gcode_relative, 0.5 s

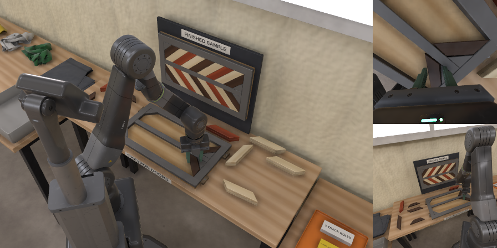R 181 -386 34, 0 0 -100, -8 -100 0, 39. Base. Camera -690 -170 1124, 70 -15 -70, -21 -98 -1

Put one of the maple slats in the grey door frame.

G91 G1 X-21.4 Y-15.0 Z39.7 A0.1 B0.0 C6.5 S39.2
